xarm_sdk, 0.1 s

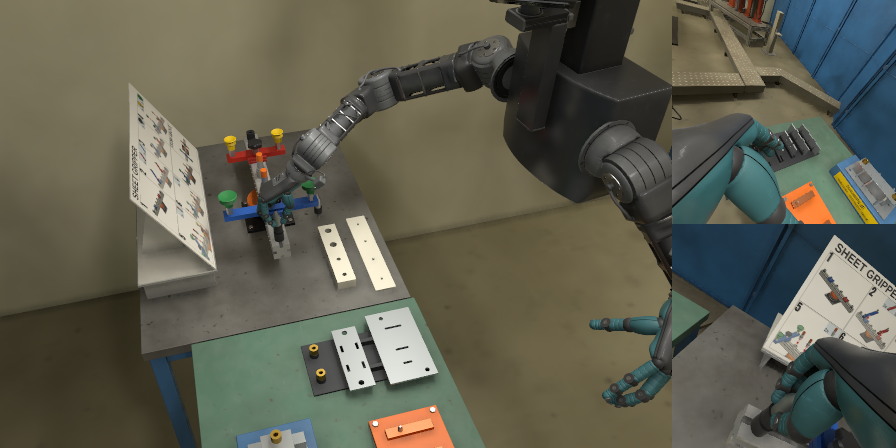R 638 -230 180, 3 -1 -100, 97 -23 3, 9, tips 14 34 124, 24 56 125, 7 59 125, -11 43 56. L 328 542 403, 64 -45 -62, -40 -89 24, 96, tips 15 12 123, 21 -106 124, 4 -106 125, -13 -107 122. Base. Camera 908 959 1202, -26 -71 -65, -93 36 -3
right.set_servo_cartesian([638.0, -230.4, 180.0, 178.3, 0.2, 76.7])
right.set_gripper_position(78)
right.move_thumb(14.5, 33.9, 123.6)
right.move_index(23.9, 56.3, 124.5)
right.move_middle(6.9, 59.2, 124.6)
right.move_ring(-10.7, 42.9, 55.7)
left.set_servo_cartesian([327.9, 542.0, 403.3, 159.1, -48.1, -8.4])
left.set_gripper_position(850)
left.move_thumb(15.0, 12.0, 123.1)
left.move_index(21.1, -105.7, 124.2)
left.move_middle(4.0, -106.2, 125.3)
left.move_ring(-12.6, -106.9, 121.5)
base.move(0.0, 0.0, 0.0)

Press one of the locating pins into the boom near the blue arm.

right.set_servo_cartesian([633.9, -230.2, 163.6, 178.7, 0.5, 76.7])
right.set_gripper_position(0)
right.move_thumb(16.5, 52.5, 117.1)
right.move_index(22.0, 49.4, 122.6)
right.move_middle(6.0, 49.5, 120.0)
right.move_ring(-10.2, 42.4, 56.2)
left.set_servo_cartesian([327.2, 542.4, 403.2, 159.1, -48.0, -8.4])
base.move(0.0, -0.1, 0.0)
